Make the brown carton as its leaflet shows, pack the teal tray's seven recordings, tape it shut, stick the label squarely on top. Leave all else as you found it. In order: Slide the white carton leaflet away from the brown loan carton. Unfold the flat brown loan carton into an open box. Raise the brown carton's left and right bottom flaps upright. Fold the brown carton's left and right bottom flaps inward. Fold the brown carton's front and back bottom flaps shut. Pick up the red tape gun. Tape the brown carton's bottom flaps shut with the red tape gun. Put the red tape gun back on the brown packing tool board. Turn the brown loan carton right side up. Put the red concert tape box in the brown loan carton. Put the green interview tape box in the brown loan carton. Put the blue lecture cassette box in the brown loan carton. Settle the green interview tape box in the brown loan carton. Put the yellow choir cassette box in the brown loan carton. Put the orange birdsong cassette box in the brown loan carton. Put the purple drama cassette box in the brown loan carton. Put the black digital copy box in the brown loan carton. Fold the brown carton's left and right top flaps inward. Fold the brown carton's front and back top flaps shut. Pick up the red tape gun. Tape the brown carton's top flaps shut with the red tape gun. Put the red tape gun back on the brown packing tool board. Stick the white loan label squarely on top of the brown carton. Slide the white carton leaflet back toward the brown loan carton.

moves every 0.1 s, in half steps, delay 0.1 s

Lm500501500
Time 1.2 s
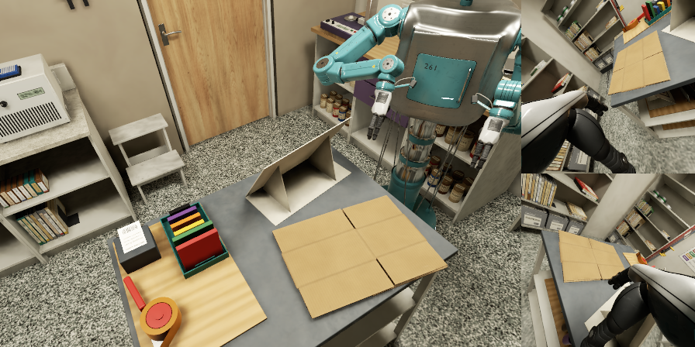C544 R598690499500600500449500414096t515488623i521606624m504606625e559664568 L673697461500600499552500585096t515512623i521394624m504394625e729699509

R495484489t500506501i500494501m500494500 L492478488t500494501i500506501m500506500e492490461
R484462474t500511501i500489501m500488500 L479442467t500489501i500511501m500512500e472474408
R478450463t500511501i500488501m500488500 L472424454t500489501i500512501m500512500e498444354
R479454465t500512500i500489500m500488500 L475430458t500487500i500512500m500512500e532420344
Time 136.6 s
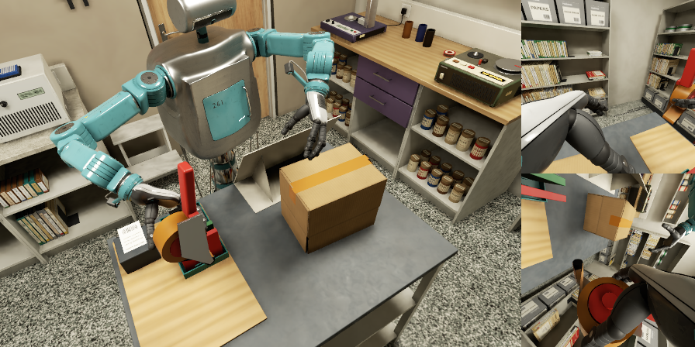C544 R441652357538548421585515550096t516490623i521608621m504609626e358636434 L514638418442575468452501588096t515512623i521395624m504394625e541620527

B493451511
B494458509
B495466507
Rt496530502i501487503 B496474506
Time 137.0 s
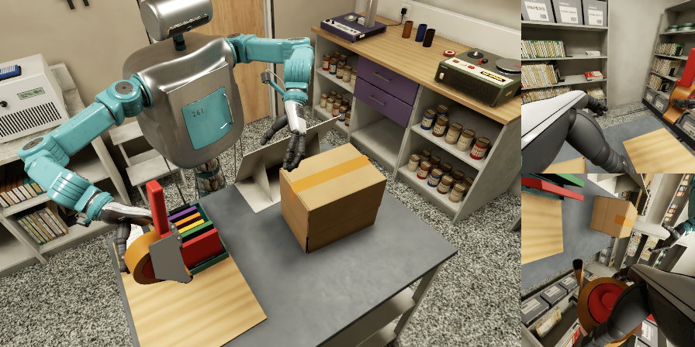C544 R430652345540548422584515552096t516490623i521608621m504609626e343636418 L501638408443575466449501586096t515512623i521395624m504394625e523620518

B497483504
hold
hold
hold
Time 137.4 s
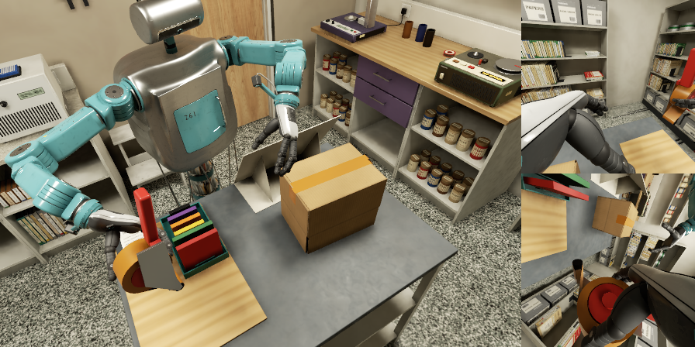C544 R426652341541548422583515553096t516490623i522608621m505609626e338636413 L497638405443575465448501586096t515512623i521395624m504394625e517620514

hold
hold
R494524508523516501500
R495548518544530501500
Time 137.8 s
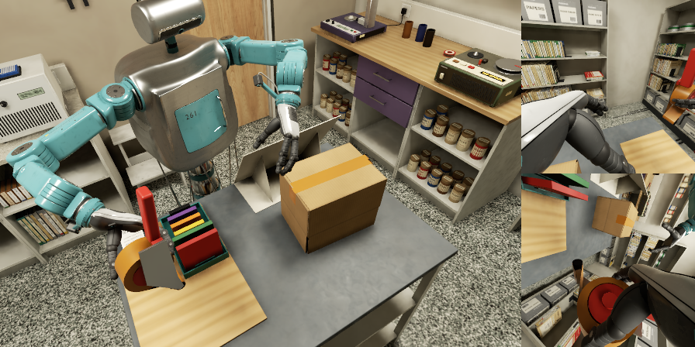C544 R427652342540549422584514552096t515490623i522608621m505609626e338636413 L497638406443575465448501586096t515512623i521395624m504394625e517620515

R495560525555538502500
R492560523555538502500
R492554521553542503500
R489552520549546502500
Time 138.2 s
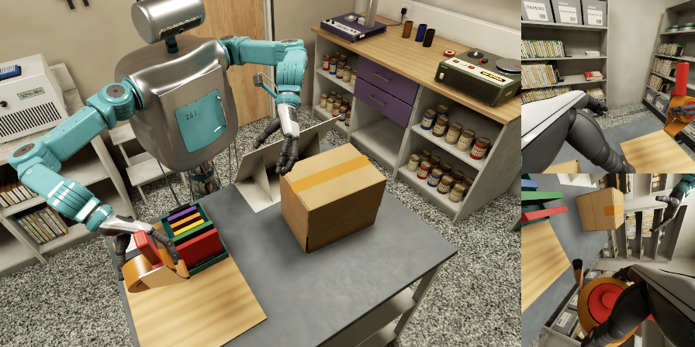C544 R425666347520576439595500531096t515490623i522608621m505609626e339637412 L497638406443575465448501586096t515512623i521395624m504394625e517620514

R492548521546548501500
R491546519544550501500
R491542519542552502500
R491540517540554500500
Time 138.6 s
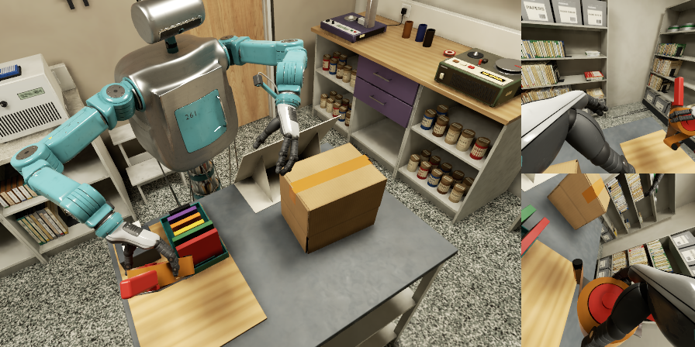C544 R422677352501593464600497495096t515490623i522608621m505609626e341638412 L497638406443575465448501586096t515512623i521395624m504394625e517620514

R493538517535556500500
R493536512533558498500
R493532511530560497500t498530502i500487503
R492532509527562498500
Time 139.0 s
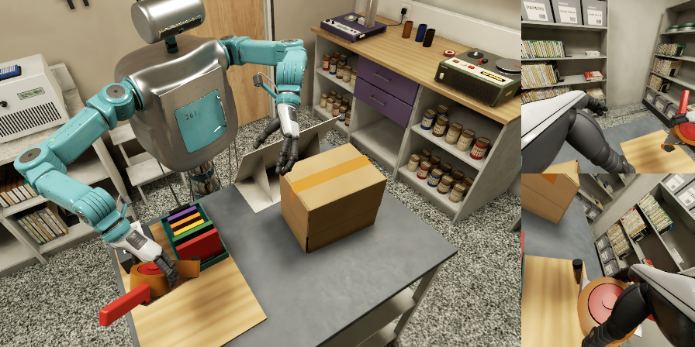C544 R420686356492599490590503456096t515490623i522608621m505609626e343640411 L497638406443575465448501586096t515512623i521395624m504394625e517620514

R494528506522564497500
R495528504519564494500
R496526501517564493500e509502495
R495524497515566493500e511500495
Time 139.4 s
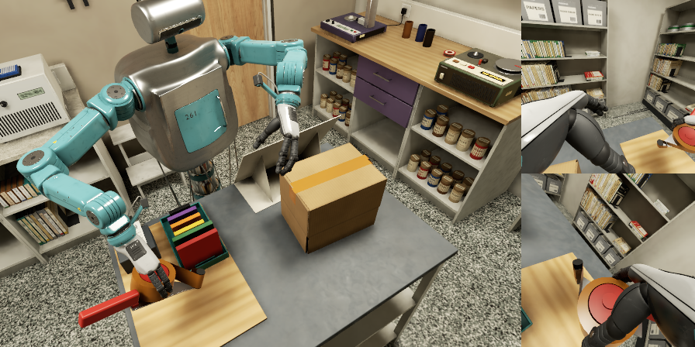C544 R419692357496599510561511422096t515490623i521608621m504609626e344641410 L497638406443575465448501586096t515512623i521395624m504394625e517620514

R494520494512566490500
R493518492507566489500
R493518492505566488500
R495516489502566487500t499530502
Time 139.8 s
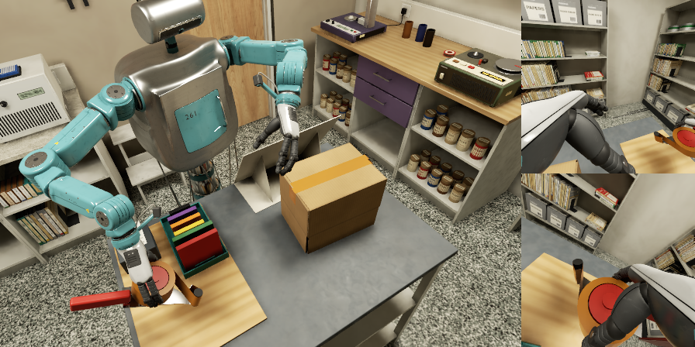C544 R418697356509598517520515403096t515490623i521608621m504609626e345642410 L497638406443575465448501586096t515512623i521395624m504394625e517620514

R493514485498566486500
R493510483495566485500
R492508481492564481500
R490506480490564480500
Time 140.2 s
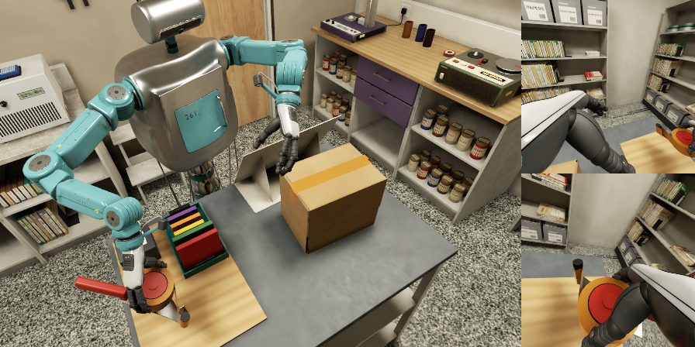C544 R417700353526596507475514404096t515490623i521608621m504609626e347644410 L497638406443575465448501586096t515512623i521395624m504394625e517620514

R488504481487562479500
R487500479485562477500
R489496478482560474500
R490496480482556476500e511508497
